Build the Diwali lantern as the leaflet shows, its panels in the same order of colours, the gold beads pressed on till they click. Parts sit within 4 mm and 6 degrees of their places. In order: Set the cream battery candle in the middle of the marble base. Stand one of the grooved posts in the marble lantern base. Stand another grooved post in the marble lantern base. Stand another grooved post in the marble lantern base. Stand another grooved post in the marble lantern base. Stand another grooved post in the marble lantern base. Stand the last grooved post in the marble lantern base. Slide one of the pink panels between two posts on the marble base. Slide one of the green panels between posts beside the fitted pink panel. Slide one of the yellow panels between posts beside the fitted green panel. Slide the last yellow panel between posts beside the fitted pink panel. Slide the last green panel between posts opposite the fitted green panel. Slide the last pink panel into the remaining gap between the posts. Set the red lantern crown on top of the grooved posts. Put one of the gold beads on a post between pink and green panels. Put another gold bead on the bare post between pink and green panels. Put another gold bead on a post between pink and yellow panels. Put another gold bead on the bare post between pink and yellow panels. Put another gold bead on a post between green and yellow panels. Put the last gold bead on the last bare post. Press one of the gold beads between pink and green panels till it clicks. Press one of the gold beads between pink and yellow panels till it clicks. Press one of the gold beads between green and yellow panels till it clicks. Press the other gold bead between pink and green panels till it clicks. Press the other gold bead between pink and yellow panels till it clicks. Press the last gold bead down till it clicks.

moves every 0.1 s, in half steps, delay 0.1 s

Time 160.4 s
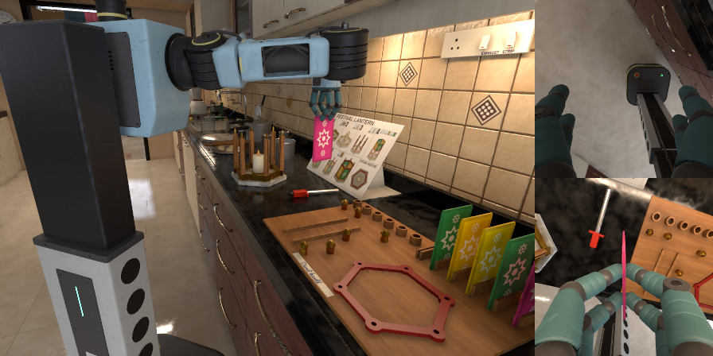C519 R548524481501600499561499421000t518494630i519507631m481507630r481494631e542484409 L384511529500600500595500468112t519566631i519434631m481434631r481566631e314470500

R395458642501484501500t500517491
R397456644501486501500
R397456644503486500500
R397456644503486500500
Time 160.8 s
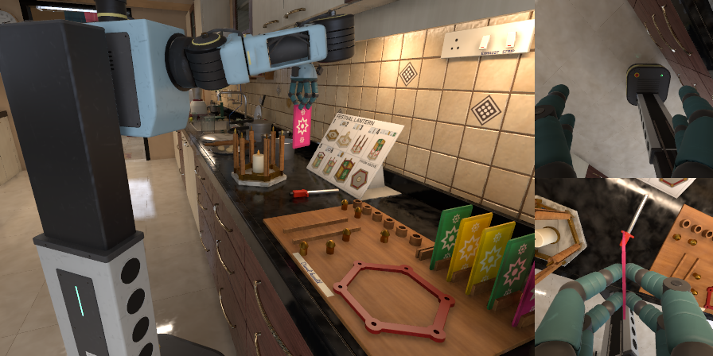C519 R533518503501600499568499426000t518494630i519507631m481507630r481494631e539474431 L383511529500600500595500468112t519566631i519434631m481434631r481566631e314470500

R395458642503484500500
R398458640503484500500
R407462626503486500500
R419468606503488500500
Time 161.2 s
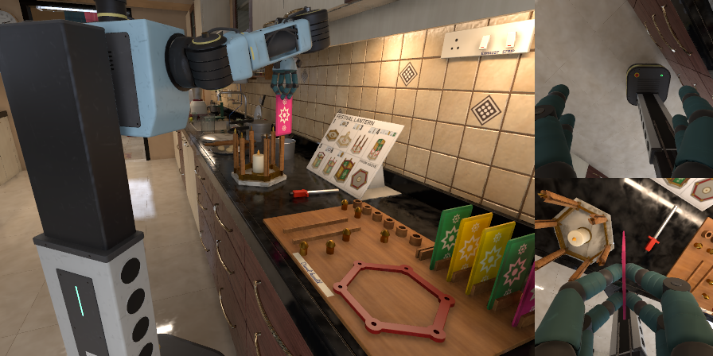C519 R517510528501600499574499432000t518494630i519507631m481507630r481494631e528468453 L383511529500600500595500468112t519566631i519434631m481434631r481566631e314470500

R443478571
hold
hold
hold
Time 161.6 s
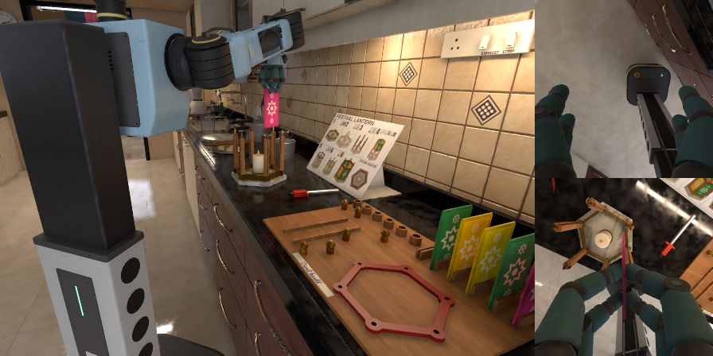C519 R506506541501600499577499436000t518494630i519507631m481507630r481494631e516466466 L383511529500600500595500468112t519566631i519434631m481434631r481566631e314470500

hold
hold
hold
hold
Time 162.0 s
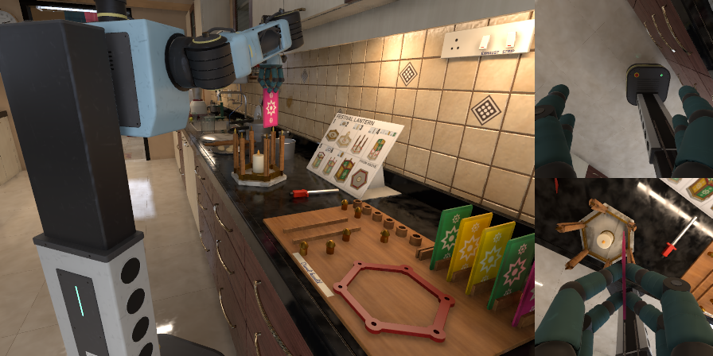C519 R506506542501600500577500436000t518494630i519507631m481507630r481494631e515466467 L383511529500600500595500468112t519566631i519434631m481434631r481566631e314470500

hold
R503500497
hold
hold
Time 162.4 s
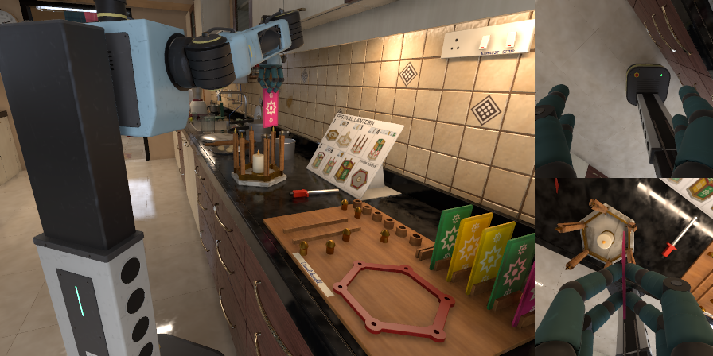C519 R506506542501600500577500436000t518494630i519507631m481507630r481494631e515466467 L383511529500600500595500468112t519566631i519434631m481434631r481566631e314470500

hold
hold
R509504489
R516510482500498503500
R523516475
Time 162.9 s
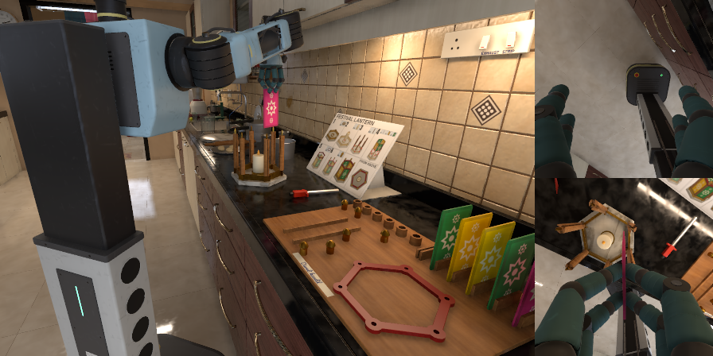C519 R506506542501600500577500436000t518494630i519507631m481507630r481494631e515466467 L383511529500600500595500468112t519566631i519434631m481434631r481566631e314470500

R523520475
R519526479
R510532487
R504538493
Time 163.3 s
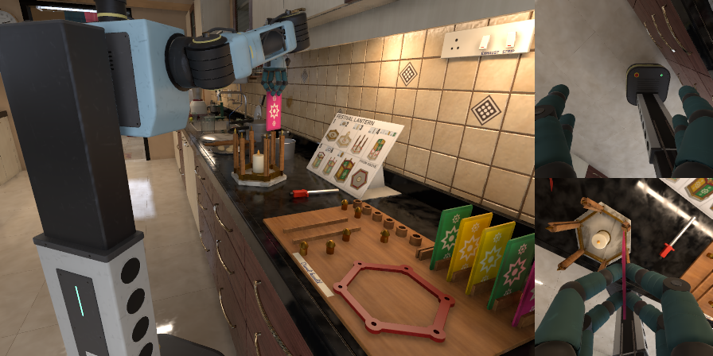C519 R510509539500600500578501437000t518494630i519507631m481507630r481494631e520468464 L383511529500600500595500468112t519566631i519434631m481434631r481566631e314470500

R500540497e504510501
R500540497
R500536497
R501528496
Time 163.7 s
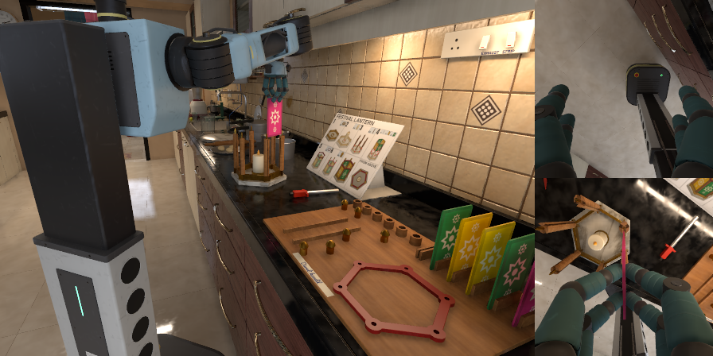C519 R510516539500600500578500437000t518494630i519507631m481507630r481494631e521470463 L383511529500600500595500468112t519566631i519434631m481434631r481566631e314470500

hold
R500506497
Rm500471480r500529480
hold
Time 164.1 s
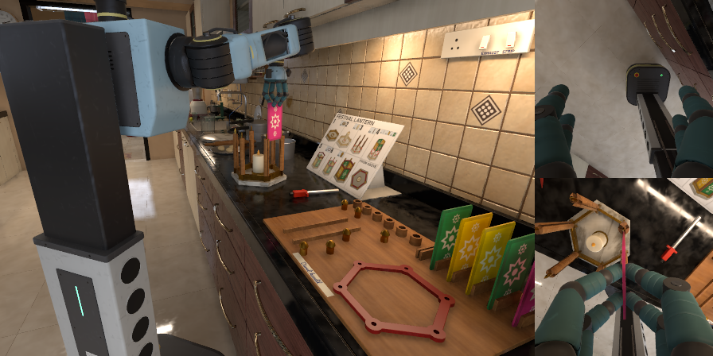C519 R511519538500600500578500437000t518494630i519507631m481507630r481494631e522471462 L383511529500600500595500468112t519566631i519434631m481434631r481566631e314470500

hold
R499528496
R499560496
R500590497
R500602497
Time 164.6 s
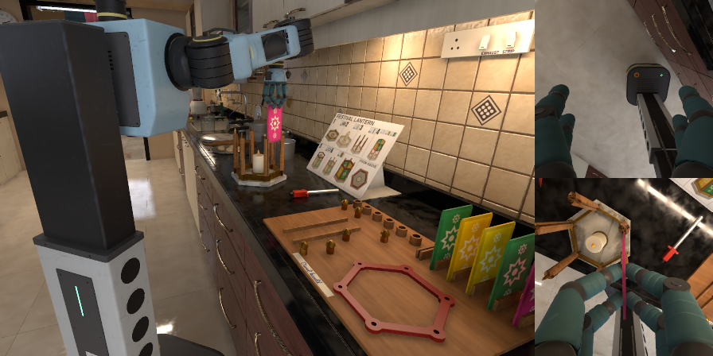C519 R510522538500600500578500437000t518494630i519507631m481507630r481494631e522472462 L383511529500600500595500468112t519566631i519434631m481434631r481566631e314470500

R500610497
R499610496
R499602496
R500592497
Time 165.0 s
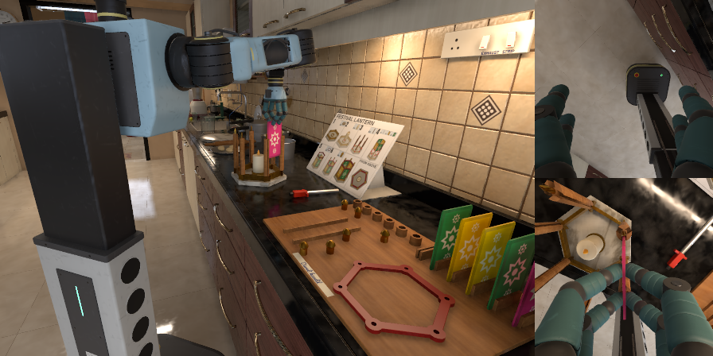C519 R510539539500600500578500437000t518494630i519507631m481507630r481494631e524479463 L383511529500600500595500468112t519566631i519434631m481434631r481566631e314470500

R500574497
R500558497
R500536497
Rt500516492
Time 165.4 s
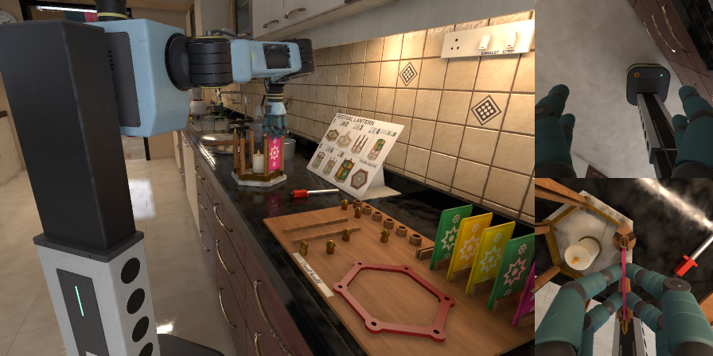C519 R510552539500600500578500437000t518494630i519507631m481507630r481494631e524484464 L383511529500600500595500468112t519566631i519434631m481434631r481566631e313470500

hold
hold
hold
hold
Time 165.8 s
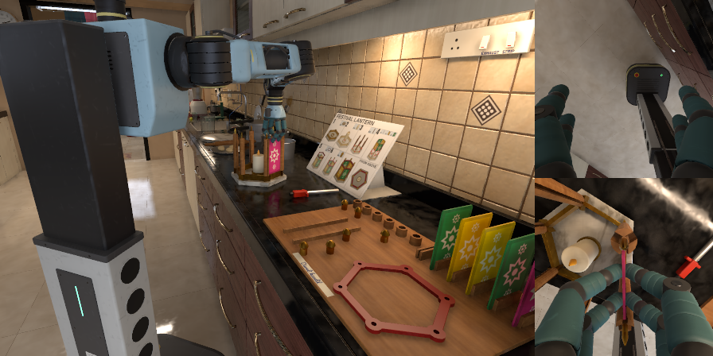C519 R510554538500600500578500437000t518494630i519506630m481507630r481494631e524485464 L383511529500600500595500468112t519566631i519434631m481434631r481566631e314470500

Rt500508497i500484492m500484492r500516492
Rt501500500i500500501m500501500r500500501
Rt500498500i500502500m500502500r500498500
R501502499t500496500i500504500m500504500r500496500
Rt500496499i500504499m500504499r500496499
Rt500497500m500503500
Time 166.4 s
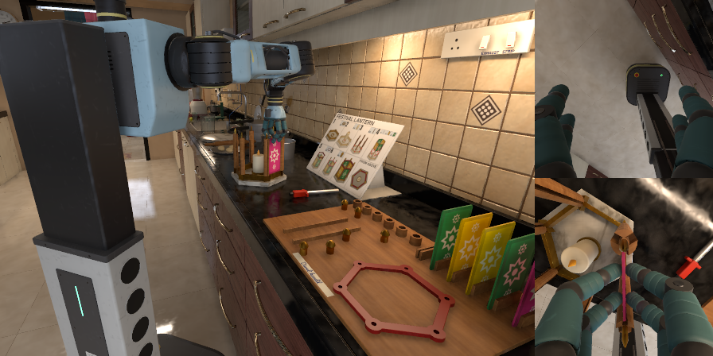C519 R510554539500600500578500437002t519491631i519509631m481510631r481491631e524485464 L383511529500600500595500468112t519566631i519434631m481434631r481566631e314470500

Rt500498500i500503500m500502500r500497500
Rt500498500m500502500r500497500
R499486496t500498500
R500466497
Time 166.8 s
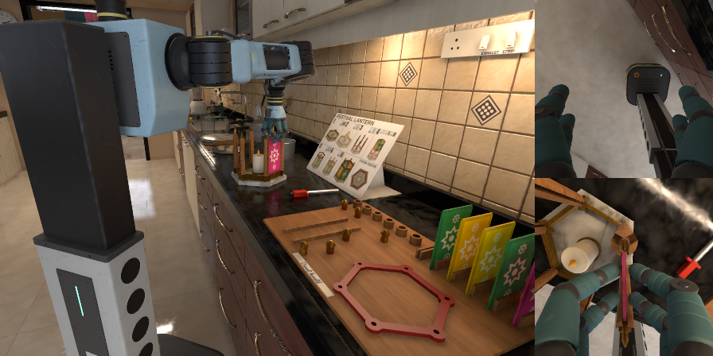C519 R510554539500600500578500437009t519487630i519513631m481513630r481487631e524485464 L383511529500600500595500468112t519566631i519434631m481434631r481566631e313470500

R507446485500502500500t500499501m500501501
R522434462500504500500
R545440429500506500500i500501500e548466434
R568456395500510500500
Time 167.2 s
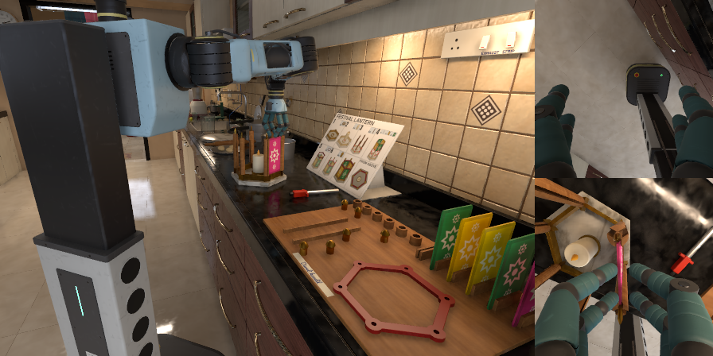C519 R511548537500600500577500437011t519486631i519513631m481514631r481486631e525483462 L383511529500600500595500468112t519566631i519434631m481434631r481566631e314470500

R583472370499512501500
R592484356499514501500
R593490352499514501500
R595492350499514501500
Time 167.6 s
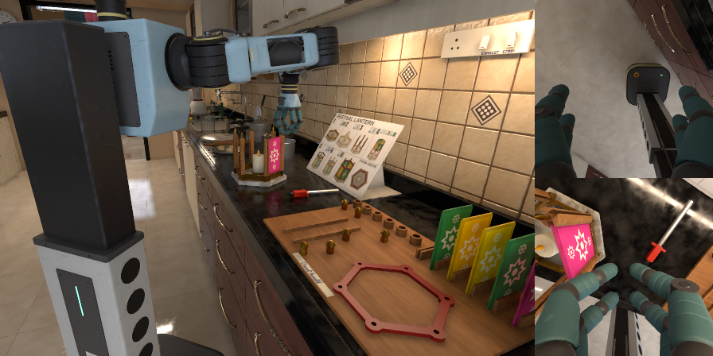C519 R524542517500600501573501432012t519486631i519514631m481514631r481486631e536479444 L383511529500600500595500468112t519566631i519434631m481434631r481566631e313470500

R595492350497514500500
R593492349497516500500
R593494349497516500500
R595496350497516500500
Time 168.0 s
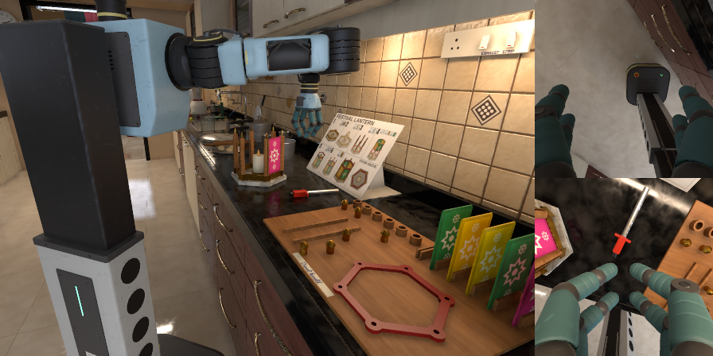C519 R539540495499600501567501426012t519486631i519514631m481514631r481486631e542483421 L383511529500600500595500468112t519566631i519434631m481434631r481566631e314470500

R595500350497514500500
R595504350497514500500
R593506349499514499500e463546383
R593510349499516499500e460546397
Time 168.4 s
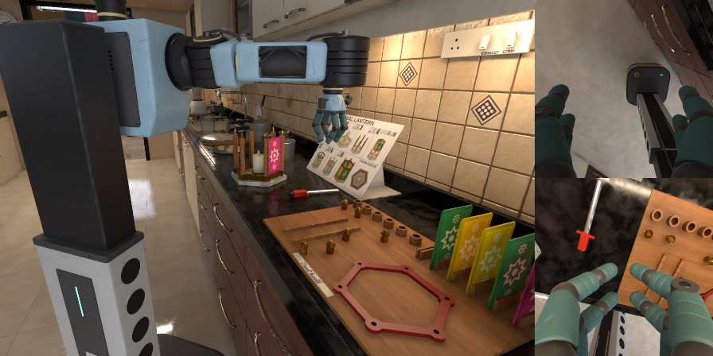C519 R554540473499600501562501421012t519486631i519514631m481514631r481486631e540489399 L383511529500600500595500468112t519566631i519434631m481434631r481566631e314470500

R593514349499516499500
R593518349497516500500
R593522349497514500500
R593524349497514500500e461520443
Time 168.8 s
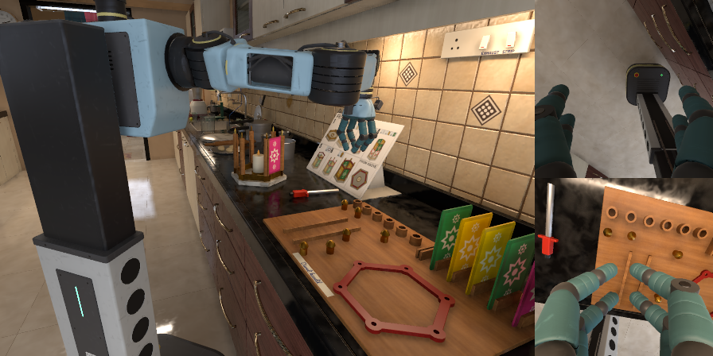C519 R568542450499600501555502416012t519486631i519514631m481514631r481486631e534495384 L383511529500600500595500468112t519566631i519434631m481434631r481566631e314470500

R593526349499514499500e467518454
R593528352499514499500e472516466
R593530352499516499500e481510477
R593530352499516499500e488506487
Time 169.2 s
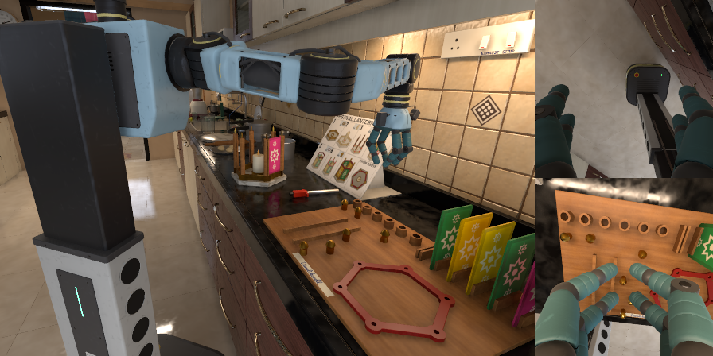C519 R583546428499600501548502413012t519486631i519514631m481514631r481486631e528499376 L384511529500600500595500468112t519566631i519434631m481434631r481566631e314470500

R592530350497516497500e497502497
R592530350497514497500
R586528359497514497500
R576524374497512497500
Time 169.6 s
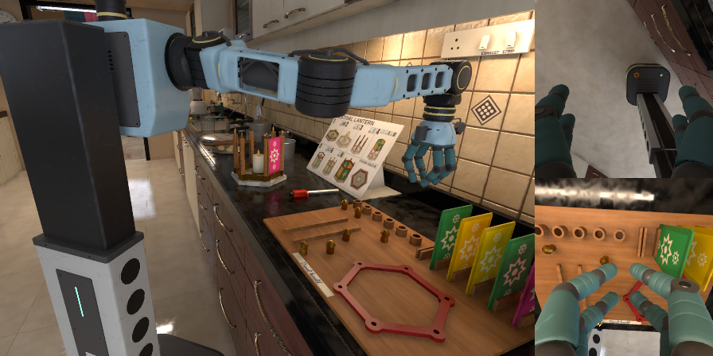C519 R597551406499600502541502409012t519486631i519514631m481514631r481486631e527499375 L384511529500600500595500468112t519566631i519434631m481434631r481566631e314470500

R556518402
R535510438497506497500
R516502468
hold
